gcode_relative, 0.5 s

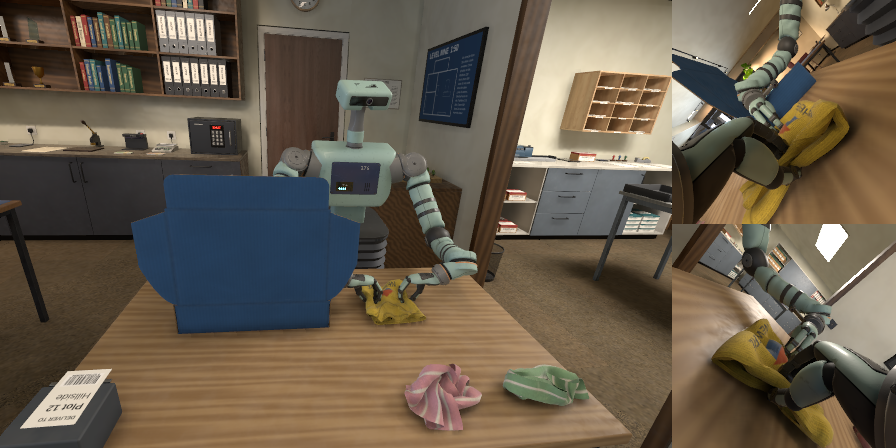R 508 -3 18, -1 38 -92, 0 92 38, 9, tips 13 28 105, 18 49 106, 3 50 106. L 507 104 18, 0 -37 -93, 0 93 -37, 13, tips 13 -26 105, 17 -53 105, 3 -50 106. Base. Camera 1314 -241 566, -93 14 -35, 13 99 5

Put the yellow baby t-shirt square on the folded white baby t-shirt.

T1 G91 G1 X-0.1 Y2.2 Z-0.3 A1.2 B-0.1 C0.0 S0.0
T1 M100 (thumb) 0.2 3.1 0.0
T1 M100 (index) 0.2 -7.4 -1.2
T1 M100 (middle) -0.1 -8.1 0.0
T2 G91 G1 X0.0 Y-0.8 Z0.4 A-1.2 B-0.2 C0.0 S0.0
T2 M100 (thumb) 0.1 0.5 0.7
T2 M100 (index) 0.0 8.0 -0.9
T2 M100 (middle) -0.3 1.3 -0.4
